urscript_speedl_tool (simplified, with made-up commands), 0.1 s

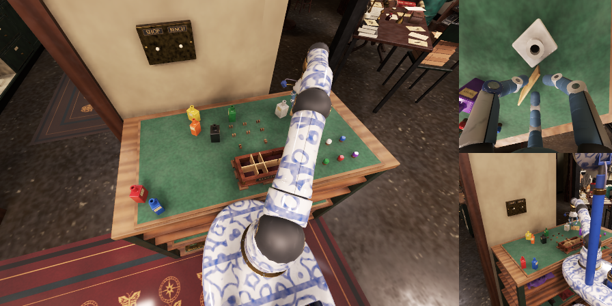R 326 588 686, 0 100 0, 64 0 77, 28, tips 0 -22 147, 19 11 147, -19 11 146. Base. Head -15 55. Camera 662, 0 82 57, 100 0 0

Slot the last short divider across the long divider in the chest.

speedl(in_tool([0.001, 0.000, 0.032, 0.00, 0.00, 0.00]), a=5)
rq_move(204)
set_thumb([0.000, 0.000, 0.000])
set_index([0.000, 0.000, 0.000])
set_middle([0.000, 0.000, 0.000])
set_base([0.000, 0.000, 0.00])
set_head([0.00, 0.00])
